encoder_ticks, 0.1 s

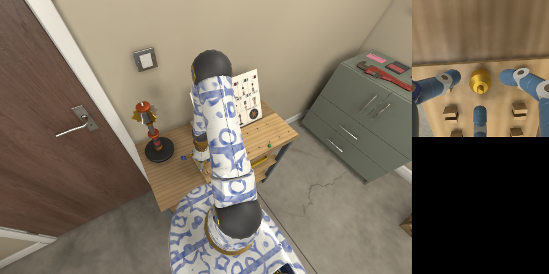R joints 16 48 4 127 -28 6 48, 393 -75 41, 0 0 -100, 84 -55 0, 54, tips 0 -35 146, 30 17 146, -31 17 146. Torso joints 592. Base. Head -29 54. Camera 4 116 867, 51 -28 -81, -48 -88 0
2231,2593,2089,3491,1726,2113,2589,54,0,-35,146,30,17,146,-31,17,146,592,0,0,2048,1723,2666

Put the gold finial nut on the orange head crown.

2212,2626,2071,3479,1729,2087,2593,54,0,-35,146,30,17,146,-31,17,146,592,0,0,2048,1724,2665
